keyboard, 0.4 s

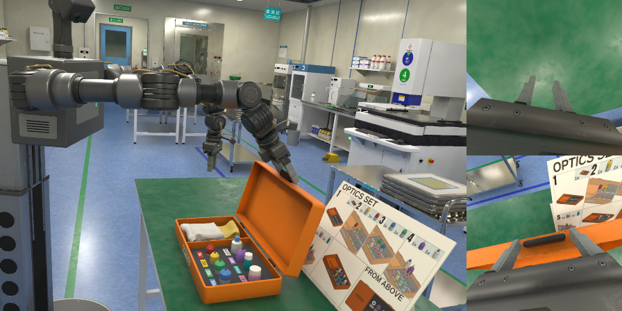R 196 328 1126, 55 82 18, 31 0 -95, 98. L -56 475 1623, 0 100 0, -32 0 -95, 35. Base. Camera 607, 2 25 97, 100 -9 0

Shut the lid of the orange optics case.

R> x6
